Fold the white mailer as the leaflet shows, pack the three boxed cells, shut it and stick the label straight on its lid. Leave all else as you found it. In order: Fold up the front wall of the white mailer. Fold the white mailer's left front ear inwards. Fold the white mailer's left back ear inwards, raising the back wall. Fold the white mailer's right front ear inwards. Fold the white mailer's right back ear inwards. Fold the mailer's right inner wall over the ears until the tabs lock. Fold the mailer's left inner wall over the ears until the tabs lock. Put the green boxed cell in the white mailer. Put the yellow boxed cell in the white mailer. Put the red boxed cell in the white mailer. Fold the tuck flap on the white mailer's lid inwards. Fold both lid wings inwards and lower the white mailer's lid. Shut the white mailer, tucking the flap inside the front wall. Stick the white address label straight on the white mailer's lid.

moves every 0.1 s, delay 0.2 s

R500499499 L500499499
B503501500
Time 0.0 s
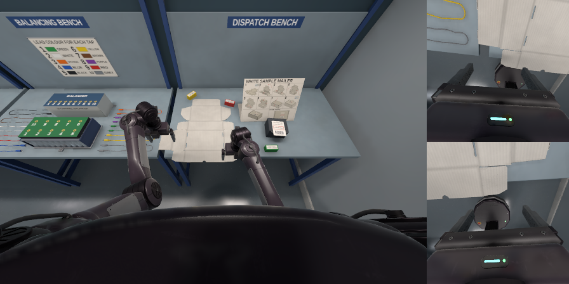C557 R529676335500600500600500504110e555622248 L433660353500600500600500504110e447613272

B509503499
B518505498
B528507497
B535510497
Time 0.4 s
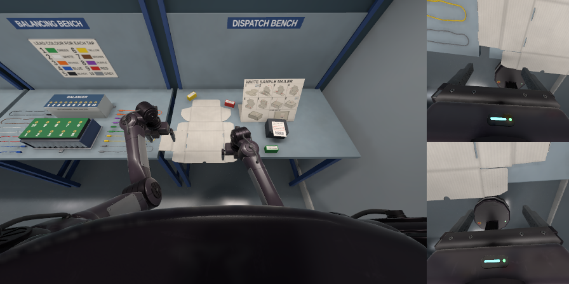C557 R528676336500600500600500504110e554622249 L433660354500600500600500504110e447613273

R500501502 L500501502 B540511497
B544512496
B545512496
B544512496
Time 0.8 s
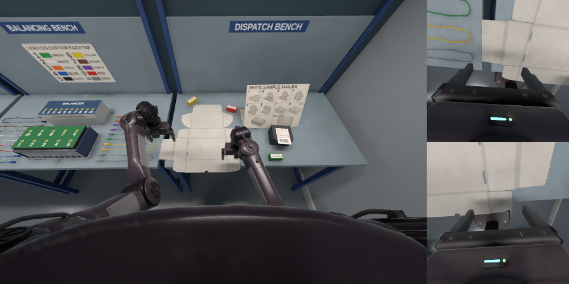C557 R529676336500600500600500504110e555622246 L433661354500600500600500504110e447613271

B542511496
B537510496
B530509497
B523507498
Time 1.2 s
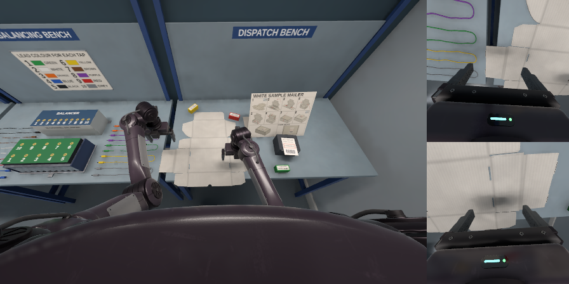C557 R529676335500600500600500504110e555622245 L433660353500600500600500504110e448613270

B515504499
hold
hold
B500500500
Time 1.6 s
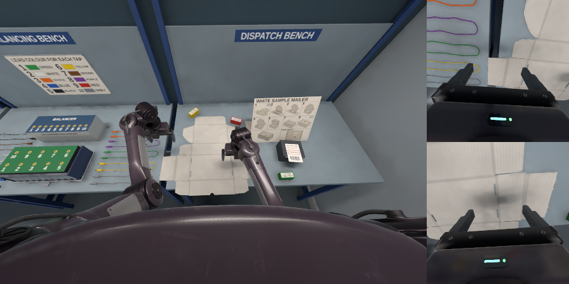C558 R529676334500600500600500504110e556622246 L433661352500600500600500504110e448613270

hold
L499499504500500501500
L498497507501501502500
L499494507503502502500
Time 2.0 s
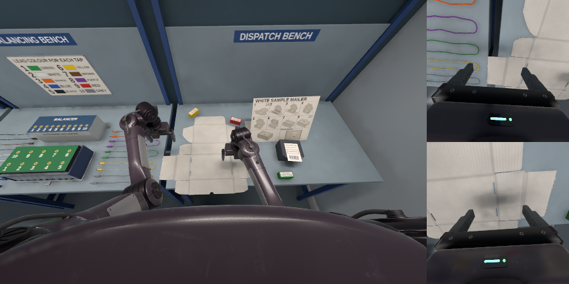C557 R529676335500600500600500504110e554622248 L433660354500600500600500504110e447613273

L500490508504503503500
L500488510505504505500
L500487513506504506500
L501487516506505506500
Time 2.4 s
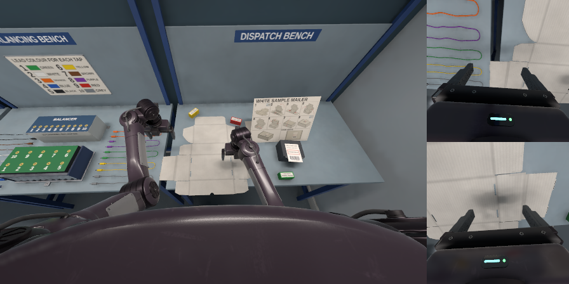C557 R529676335500600500600500504110e555622248 L433657357495600504600505500110e445612273

L501487517507506507500
L503487516507507507500
L504488515507508508500
L506490513507509508500
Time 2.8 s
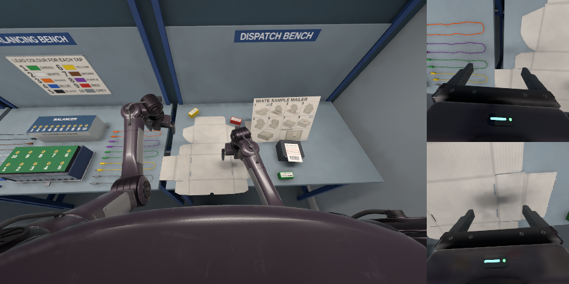C557 R529676335500600500600500504110e555622248 L433652365486598515599515493110e438611275

L507493510506510509500
L507497508505511509500
L506501506505512509500
L509499505505514509500
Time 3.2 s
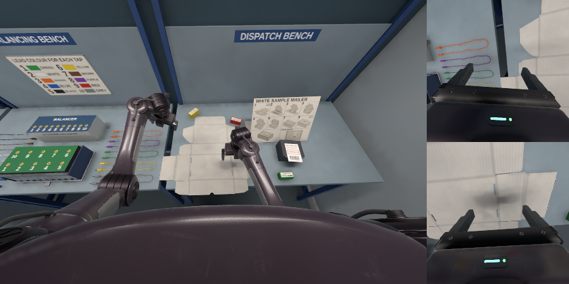C557 R529676335500600500600500504110e555622248 L435649371476593526594530481110e430609276

L516492507507516508500e476484508
L523485508508519507500e475481511
L526487504507521507500e476480509
L526494497505522507500e477480507
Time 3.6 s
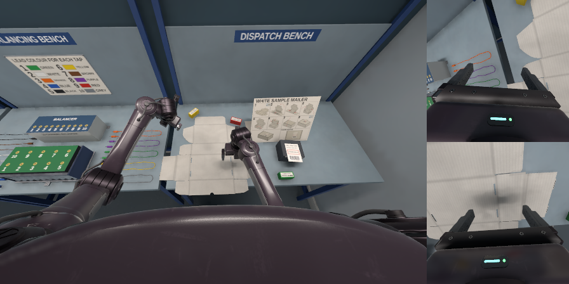C557 R529676335500600500600500504110e555622248 L441647374471587541582544465110e419604277

L524502488502522506500e477480505
L520510480500521506500e478480503
L515517473497520505500e478479502
L509524466495519505500e479480500
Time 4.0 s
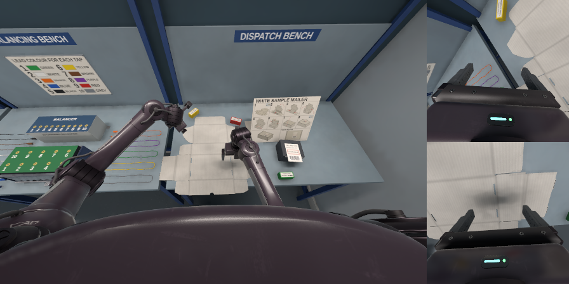C557 R529676335500600500600500504110e555622248 L451646372479581554562554443110e408596280

L503528460493518505500e480480499
L498531454490516504500e481481497
L493531449488514503500e482481496
L489531445487513503500e483482495
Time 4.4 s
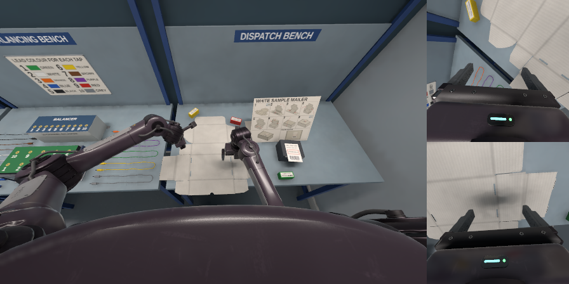C557 R529676335500600500600500504110e555622248 L454657357487584552539553424110e398587280

L485530443487511502500e484483493
L483527442487509501500e485484492
L482523441486507501500e487486492
L483520442486505500500e489487493
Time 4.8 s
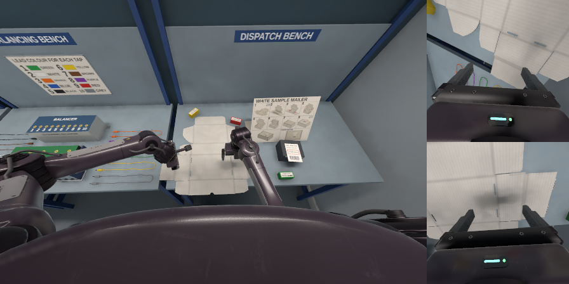C557 R529676335500600500600500504110e555622248 L449672333492593537522538410110e390579277

L484516445487504500500e490488493
L485513449488503500500e491490493
L487510452489502500500e492491493
L489506458490501499500e495492494
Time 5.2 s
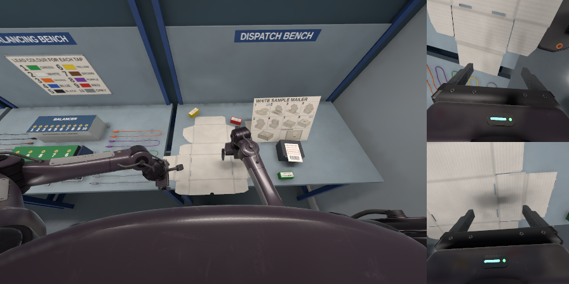C557 R529676335500600500600500504110e555622248 L441680308494598518514519403110e384572273

L492504464491501499500e495493495
L493503471493501499500e496495496
L496502477495500499500e497496497
L498500485496500500500
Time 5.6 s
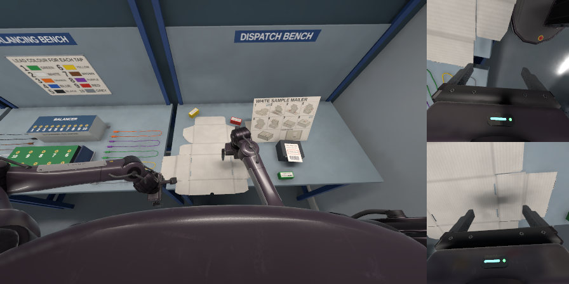C557 R529676335500600500600500504110e555622248 L436683291496600504512505401110e381569269

L499499492
hold
hold
hold
